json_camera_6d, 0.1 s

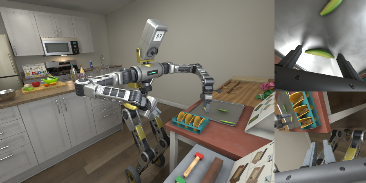R 120 130 749, 62 47 63, -47 86 -18, 17. L 532 128 993, 7 95 29, -29 30 -91, 87. Base. Camera 468, -6 -95 -29
{"right": {"position": [0.120, 0.130, 0.749], "rotation": [0.629, 0.186, -0.755, -0.470, 0.864, -0.179], "gripper": 0.017}, "left": {"position": [0.532, 0.128, 0.993], "rotation": [0.956, 0.025, -0.292, -0.286, 0.300, -0.910], "gripper": 0.087}, "base": [0.000, 0.000, 0.000]}

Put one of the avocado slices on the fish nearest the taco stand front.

{"right": {"position": [0.120, 0.130, 0.749], "rotation": [0.629, 0.186, -0.755, -0.470, 0.864, -0.179], "gripper": 0.017}, "left": {"position": [0.532, 0.132, 0.995], "rotation": [0.956, 0.024, -0.293, -0.286, 0.300, -0.910], "gripper": 0.087}, "base": [0.000, 0.000, 0.000]}
